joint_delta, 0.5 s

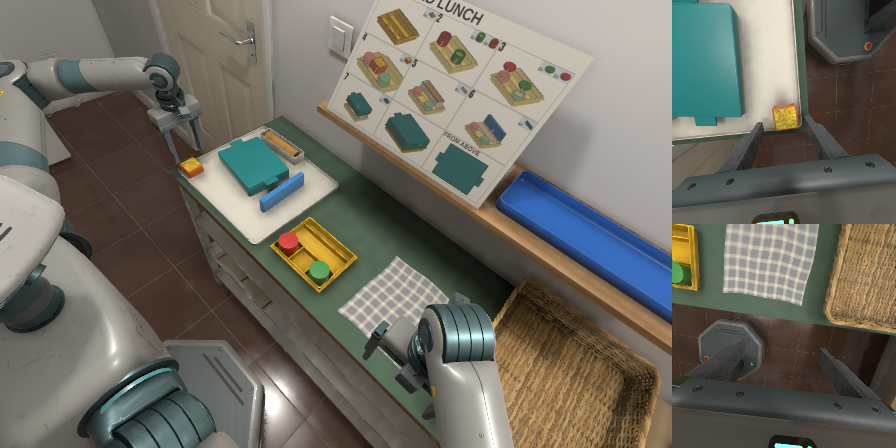R joints 154 75 -129 126 -65 101 -132, 392 -425 189, 0 0 -100, 0 -100 0, 128. L joints 105 74 -94 117 98 -97 -45, 484 437 84, 0 0 -100, -100 -4 0, 75. Torso joints 542. Base. Camera 171 -380 825, 49 34 -80, 68 -72 11

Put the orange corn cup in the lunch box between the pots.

L455508486515463545503500 B500500500
